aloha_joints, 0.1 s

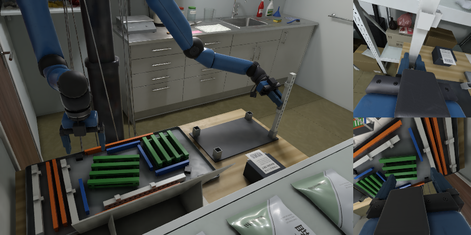R joints -22 25 85 0 -109 22, 539 -26 200, 0 0 -100, 0 -100 0, 94. L joints 82 30 49 73 -63 -93, 350 790 200, 90 27 -34, 29 -96 0, 19. Torso joints 845. Base. Camera 1177 113 730, -81 19 -56, 20 98 5
[1.437, 0.525, 0.851, 1.281, -1.107, -1.624, 0.21, -0.393, 0.428, 1.475, 0.000, -1.903, 0.393, 1.00, 0.845, 0.000, 0.000, 0.000]

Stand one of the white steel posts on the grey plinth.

[1.437, 0.544, 0.774, 1.311, -1.091, -1.687, 0.00, -0.392, 0.428, 1.474, 0.000, -1.903, 0.392, 1.00, 0.845, 0.000, 0.000, 0.000]
